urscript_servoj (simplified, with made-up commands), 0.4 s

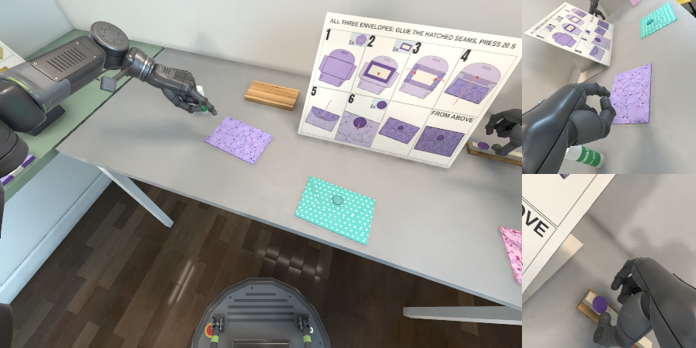R joints 103 79 -107 69 95 -39 1, 534 -628 40, 3 -1 -100, 98 -20 3, 22, tips 17 21 107, 17 72 107, 6 43 74, -10 41 66, -21 39 60. L joints 95 35 -93 51 140 -74 -84, 614 187 74, 0 -20 -98, 0 98 -20, 0, tips 32 -78 95, 29 -110 121, 6 -40 64, -10 -37 59, -22 -37 55. Torso joints 185. Base. Head 0 49. Camera 149 -2 493, 53 0 -85, 0 -100 0
right: servoj([1.7988, 1.3875, -1.8756, 1.2036, 1.6621, -0.6729, 0.0090])
right: rq_move(197)
right: set_thumb([0.017, 0.021, 0.107])
right: set_index([0.017, 0.072, 0.107])
right: set_middle([0.006, 0.043, 0.074])
right: set_ring([-0.010, 0.041, 0.066])
right: set_little([-0.021, 0.039, 0.060])
left: servoj([1.6659, 0.6134, -1.6312, 0.8969, 2.4413, -1.2903, -1.4656])
left: rq_move(255)
left: set_thumb([0.032, -0.078, 0.095])
left: set_index([0.029, -0.110, 0.121])
left: set_middle([0.006, -0.040, 0.064])
left: set_ring([-0.010, -0.037, 0.059])
left: set_little([-0.022, -0.037, 0.055])
set_torso([0.185])
set_base([0.000, 0.000, 0.0000])
set_head([-0.0014, 0.8507])

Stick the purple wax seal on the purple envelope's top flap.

right: servoj([1.7924, 1.3889, -1.8759, 1.2043, 1.6637, -0.6620, 0.0087])
right: rq_move(196)
right: set_middle([0.006, 0.043, 0.075])
right: set_little([-0.020, 0.039, 0.059])
left: set_thumb([0.033, -0.078, 0.095])
left: set_little([-0.021, -0.037, 0.054])
set_base([0.000, 0.000, 0.0004])
